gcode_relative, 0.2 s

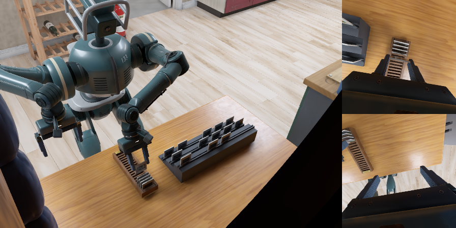R 394 -326 1005, 0 0 -100, 0 -100 0, 110. L 511 -102 876, 34 0 -94, 0 -100 0, 49. Base. Camera 1162 -457 1772, -60 45 -66, 58 82 3

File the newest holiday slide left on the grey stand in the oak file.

T2 G91 G1 X0.8 Y-0.9 Z-14.1 A0.0 B0.0 C0.0 S44.2
